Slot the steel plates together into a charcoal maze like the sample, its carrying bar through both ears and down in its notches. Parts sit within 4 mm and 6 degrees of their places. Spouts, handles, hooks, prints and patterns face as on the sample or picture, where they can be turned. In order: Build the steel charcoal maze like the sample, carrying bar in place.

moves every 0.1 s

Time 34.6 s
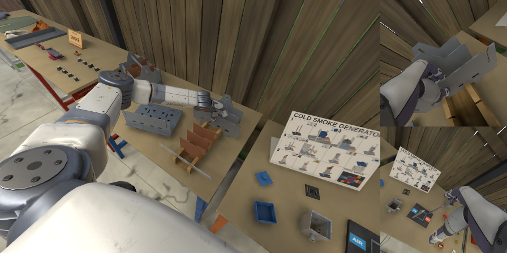C550 R643555236500600500554500584096t515488623i521606624m504606625r487607622l472604602e620562156 L536656396503600504436506423003t515463624i521444625m504445626r487445622l472444609e446576350 E533550

Lt500496500i500505500m500505500r500505500
Lt500498500i500505500
Lt500494498i499503499m500501499r500504500l500503500
Lt501486495i499505497m500502498
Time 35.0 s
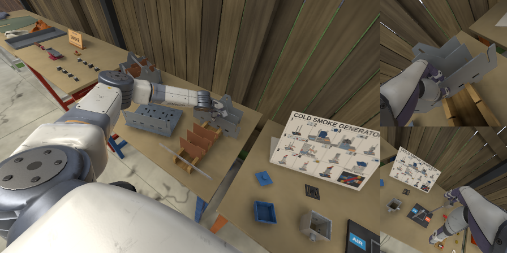C550 R643555236500600500554500584096t515488623i521606624m504606625r487607622l472604602e620562156 L536655396504600504436506424000t515462625i521447626m504447626r487449622l472448610e446576350 E533550

Lt502481492i499508496m500503497r501503499
L500498501m500504498r501504498
L500494500i499510496m501505498l500502500
L500487500
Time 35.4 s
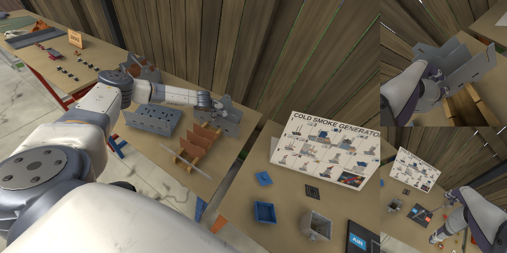C550 R643555236500600500554500584096t515488623i521606624m504606625r487607622l472604602e620562156 L535655395503600504436505424000t515460624i521447625m504448625r487449622l472449610e446575350 E533550

L500477500
L501467500l501502499
L500459499
L498458501e493479503
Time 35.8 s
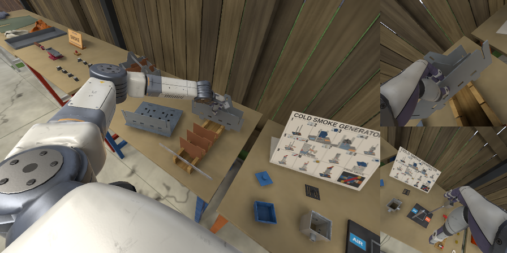C550 R643555236500600500554500584096t515488623i521606624m504606625r487607622l472604602e620562156 L535642396504600504436506424000t516460624i521446626m505449625r488451621l473451609e443570351 E533550

L495463502e492480502
L487472507500499500500r499500500e486486499
L476481512500498500500e481490497
L464490518500497500500e474492494
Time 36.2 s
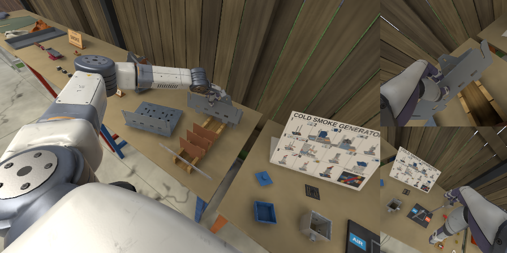C550 R643555236500600500554500584096t515488623i521606624m504606625r487607622l472604602e620562156 L528632400503600505437506422000t516460624i521446626m505448625r487451621l473451609e437564350 E533550

L456497521500497500500t500483494r501502500e472496492
L451502524501496500500e472497491
L449504526501496500500e474497491
L449504526500496500500e477498491
